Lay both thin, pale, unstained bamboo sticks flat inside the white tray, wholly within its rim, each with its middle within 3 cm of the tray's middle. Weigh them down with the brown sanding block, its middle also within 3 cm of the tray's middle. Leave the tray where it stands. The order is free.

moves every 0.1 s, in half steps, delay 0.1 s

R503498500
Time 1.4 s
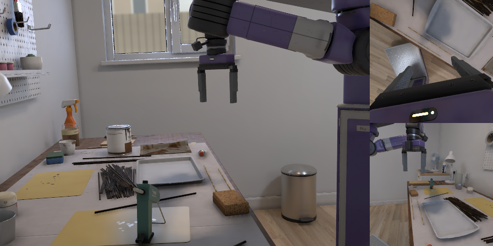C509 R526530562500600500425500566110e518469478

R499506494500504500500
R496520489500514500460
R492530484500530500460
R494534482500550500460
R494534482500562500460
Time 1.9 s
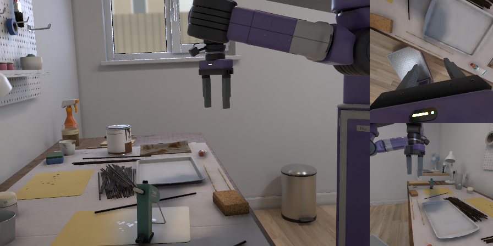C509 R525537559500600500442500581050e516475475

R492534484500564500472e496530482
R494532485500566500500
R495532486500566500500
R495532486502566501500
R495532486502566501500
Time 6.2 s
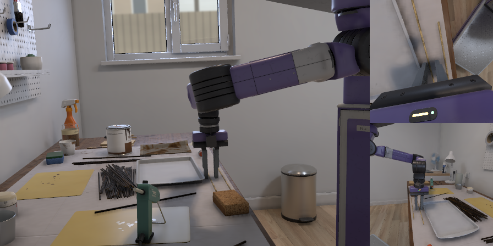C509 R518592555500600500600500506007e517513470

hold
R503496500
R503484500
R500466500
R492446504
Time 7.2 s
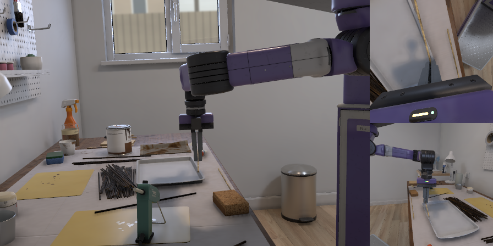C509 R503577562501600500600499491003e514504478

R413504543502526501500e497496559
R417510541502526501500
R426514536500522503500
R441518530500518503500
R458518521500510503500
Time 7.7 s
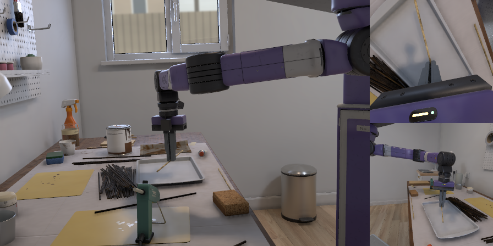C509 R483581573501600500595499470003e515505495

R473516512500504503500
R488508506
hold
hold
hold
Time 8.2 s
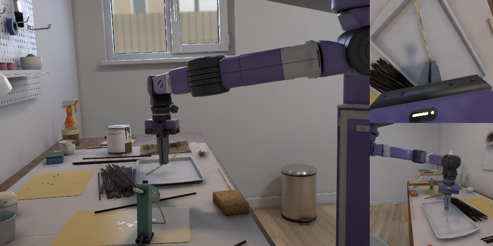C509 R479583575500600500595500468003e515506498

R497512500
R493524502
R495528503
R497524500e503510502
R500516500e502504501
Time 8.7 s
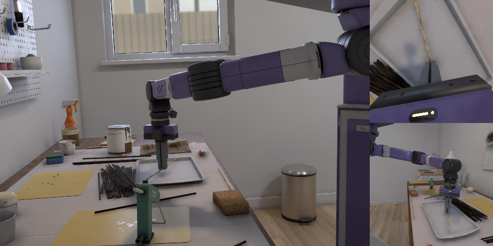C509 R478589575500600500595500468003e516510500

R502508501e502504501
R503504500e501502498
R501502498500502500519
hold
hold
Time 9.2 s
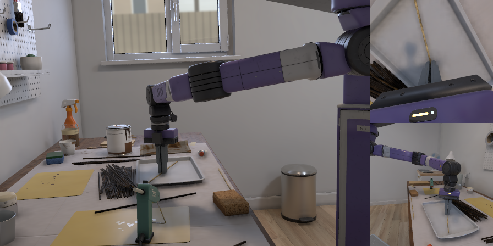C509 R477591575500600500595500467018e516510500

hold
hold
hold
R503480500
R505462497
R520446485502498501500
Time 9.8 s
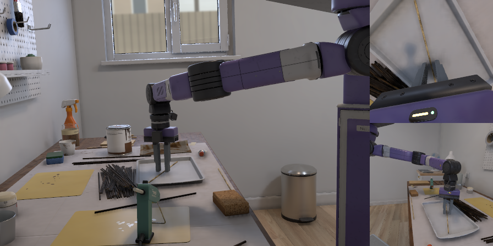C509 R478587575500600500595500467022e516508499

R539440470500494500500
R559454450500488500500e491472427
R575474437500482500500
R584490429498478499500
R586496430500478497500
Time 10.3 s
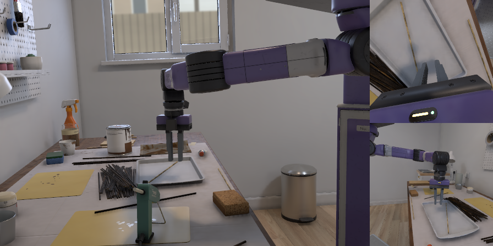C509 R494578562499600500598501480022e514504479

R583498430500478497500e511502415
R583498430500478497500e513496421
R586502430498478499500
R584504431498480499500
R575506440500482497500
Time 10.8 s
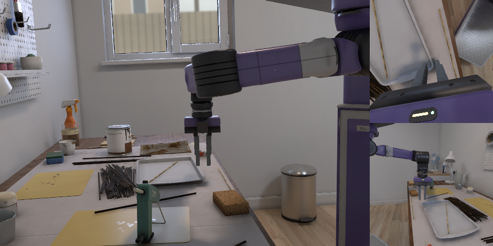C509 R516579543499600500600501500022e518505458

R562508450500486497500
R547508463e513504467
R530506475498498499500
R515502487
hold
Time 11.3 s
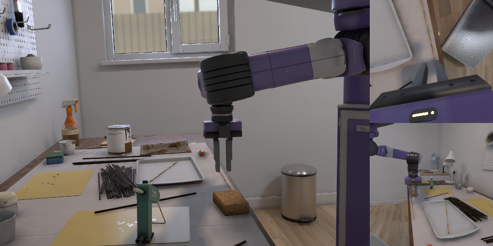C509 R527581534500600500600500506022e522507449

hold
hold
R505504514
R508514529
R509526540
R509534540
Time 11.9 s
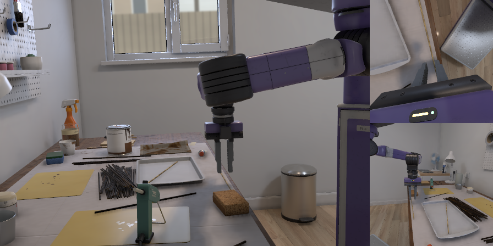C509 R528583538500600500600500506022e520509455

R508534529
R503526512
R502516504
R502510501
R500506500
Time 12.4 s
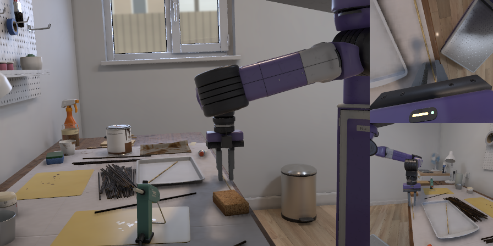C509 R529591543500600500600500506022e519514459

hold
R501500498
hold
hold
R502498501500498500478
hold
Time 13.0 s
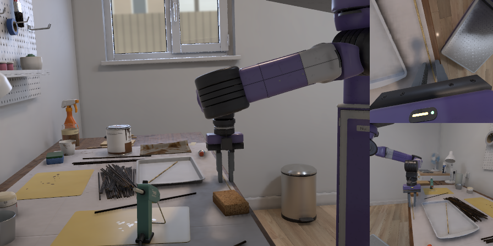C509 R529592543500600500600500506022e520515459

hold
hold
R501494498
R501480498e497484498
R499462502500502500500e494472501
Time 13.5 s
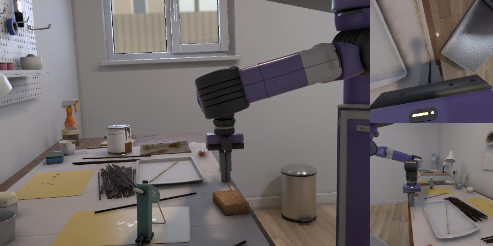C509 R529591543500600500600500507003e519513458

R486440512500504500500e491462508
R470430525500508500500e488458519
R445448544500514500500e485466542
R425476560500522500500e484480559
R414492567500524500500e486490563
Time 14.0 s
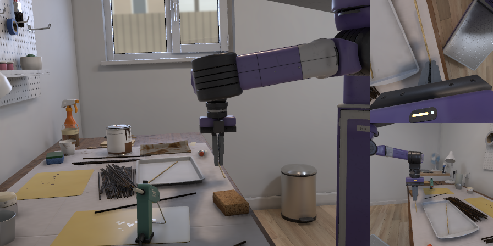C509 R520578550500600500600500498003e516505467

R411496568502526501500e489492570
R411502568502526501500e492496572
R415508566500524503500e495502578
R423514559500522503500e500508571
R436520549502518504500e502510562
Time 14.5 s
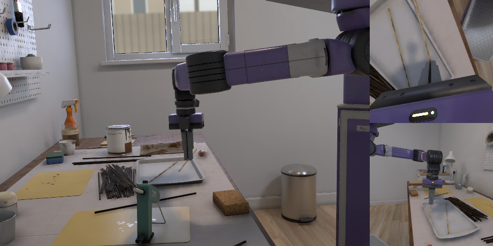C509 R496579568501600499597499475003e514504487

R454520535502510504500e503508545
R471518523500504503500
R487510510
hold
R500498497
